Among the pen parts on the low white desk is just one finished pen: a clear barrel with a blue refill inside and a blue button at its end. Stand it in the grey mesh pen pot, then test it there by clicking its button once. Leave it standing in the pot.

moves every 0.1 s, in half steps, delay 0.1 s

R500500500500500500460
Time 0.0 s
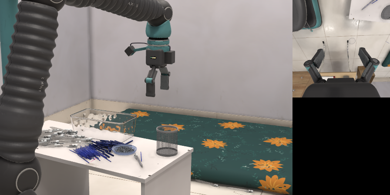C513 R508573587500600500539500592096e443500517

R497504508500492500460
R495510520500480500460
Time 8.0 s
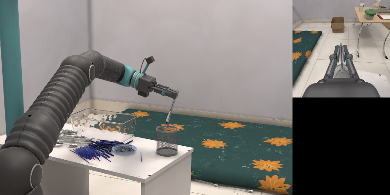C513 R524592667591528471470500405008e448560592

hold
hold
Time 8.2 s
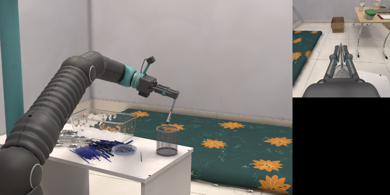C513 R524592667591528471470500405008e448560592

R501520498
R501542498
R500562500498500499500
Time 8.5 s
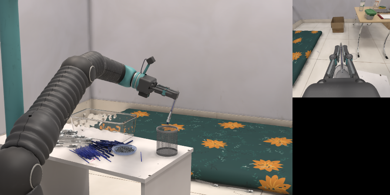C513 R524595667591529471470500405008e449561592

R499570502
R500578500
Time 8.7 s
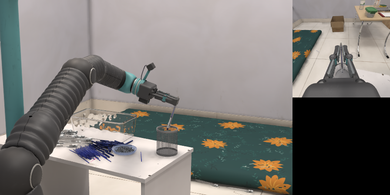C513 R524602667591528471470499405008e449564593

R498574499
R498562499
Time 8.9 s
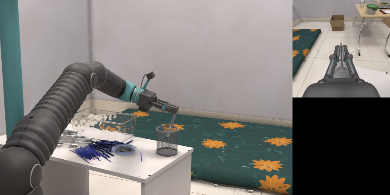C513 R524610667592528471470499405008e449568595

R500544500
R501528498
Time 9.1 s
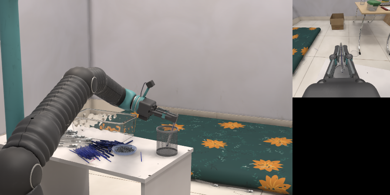C513 R524617667592528471470499405008e449570595

R500514500
R500506500
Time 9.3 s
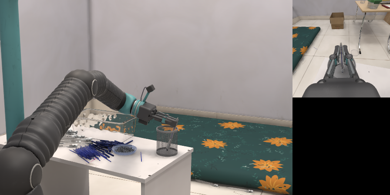C513 R524619667592528471470499405008e449571596

hold
hold
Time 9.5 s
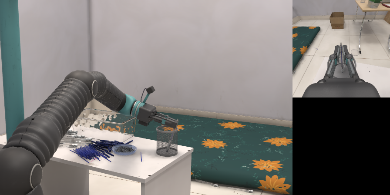C513 R524620667591528471470499405008e449571596

hold
hold
R500498500500500500514
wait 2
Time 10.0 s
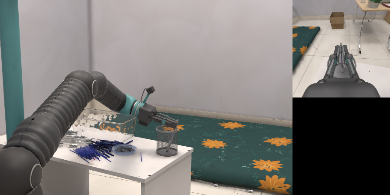C513 R524620667591528471470499405008e449571596

hold
hold
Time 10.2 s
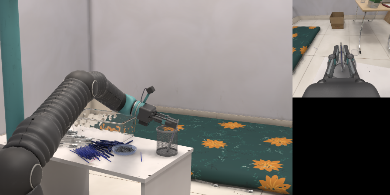C513 R524620667591528471470499405023e449571596

hold
hold
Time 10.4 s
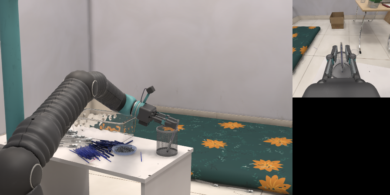C513 R524620667591528471470499405022e449571596

hold
R504492498
R509486496
R512488496
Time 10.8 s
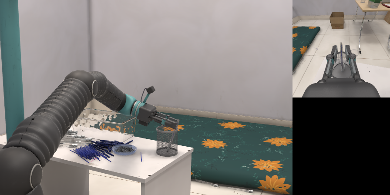C513 R525619667591528471470499405022e450570595

R510494495
hold
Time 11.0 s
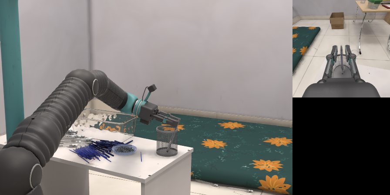C513 R526618667591528471470499405022e450570595

hold
hold
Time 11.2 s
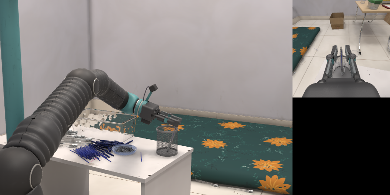C513 R526618666591528471470499405022e450570595

R500498500500500500478
hold
hold
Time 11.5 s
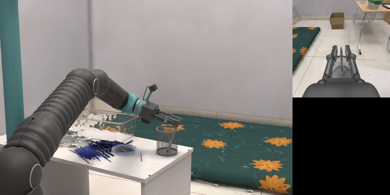C513 R526617666591528471470499405022e450570595

R500500500
hold
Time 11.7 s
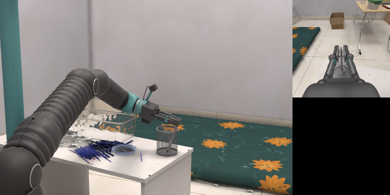C513 R526617666591528471470499405009e450570595

hold
hold
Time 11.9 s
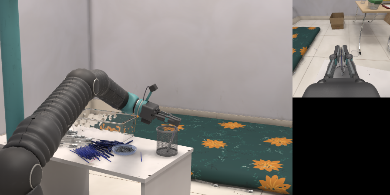C513 R526617667591528471470499405008e450570595

hold
R500502500
R497506501
R497506501
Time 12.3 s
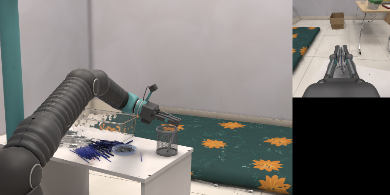C513 R526618667591528471470499405008e450570595

R497506501
hold
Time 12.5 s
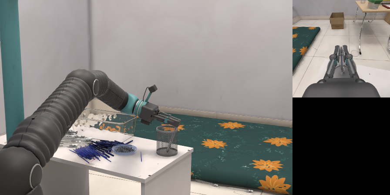C513 R526618667591528471470499405008e450570595

R500504500
R501500498
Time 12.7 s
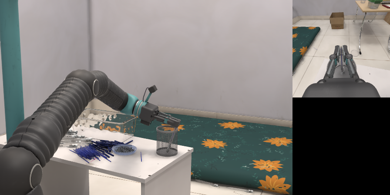C513 R526619667591528471470499405008e450570595

R501498498
R501494498
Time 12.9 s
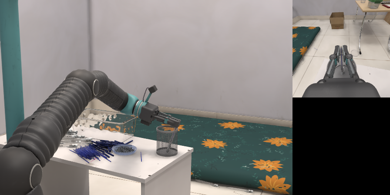C513 R526618667591528471470500405008e450570595

R503494499
R503494499
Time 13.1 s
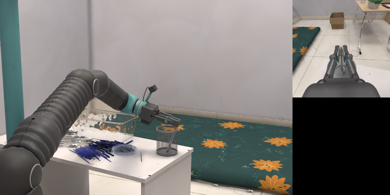C513 R526618667591528471470499405008e450570595

hold
hold
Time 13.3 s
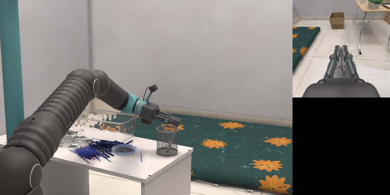C513 R527618667591528471470499405008e451570595

hold
R500498500501500498532
hold
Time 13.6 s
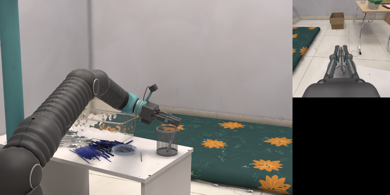C513 R527618667592528471470500405008e451570595

R498500499
hold
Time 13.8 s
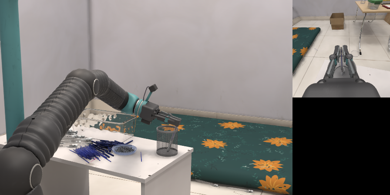C513 R526618666592528471470500405021e450570595

hold
hold
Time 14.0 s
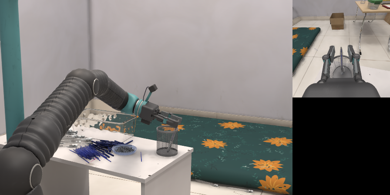C513 R526618666592527471470500405040e450570595

R500496500
R500486500
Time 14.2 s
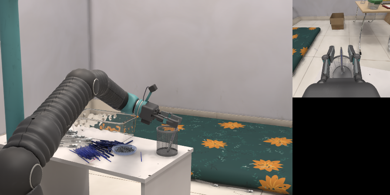C513 R526618666592527471470500405040e450570595

R500474500
R497452501
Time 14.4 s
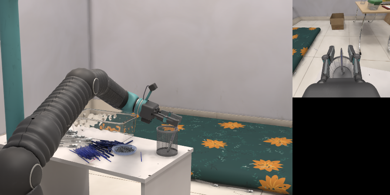C513 R526616667592527471470500405040e450569595

R492436502
R489428503
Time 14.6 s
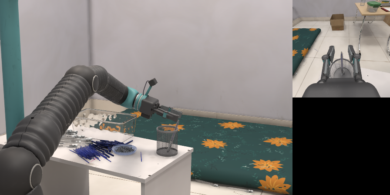C513 R526608667592527471470500405040e450565594

R488430504
R488444504
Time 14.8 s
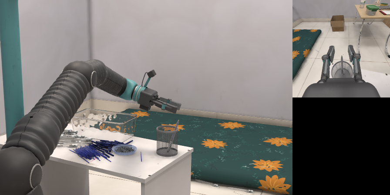C513 R524600667592528471470500405040e449562593

R489460503
R494480501
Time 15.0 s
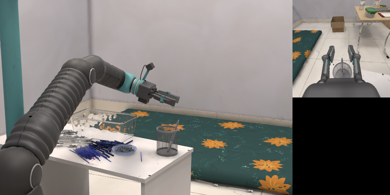C513 R523596668592528471470500405040e448561592

R498492499500500500500
hold
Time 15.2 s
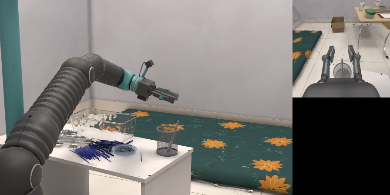C513 R523595668592528471470500405040e448561592

hold
R500500500
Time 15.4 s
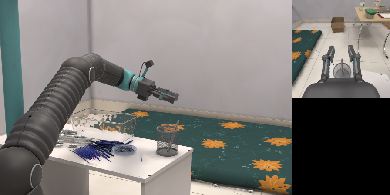C513 R523595668592528471470500405040e448561592

hold
hold
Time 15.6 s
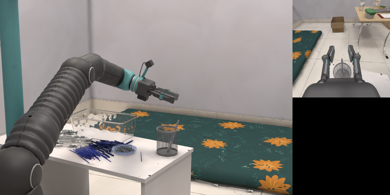C513 R523595668592528471470500405040e448561592

hold
hold
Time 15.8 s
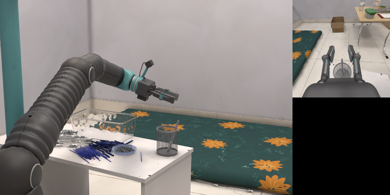C513 R523595668592528471470500405040e448561592

hold
hold
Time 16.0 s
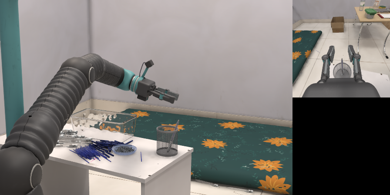C513 R523595668592528471470500405040e448561592

done
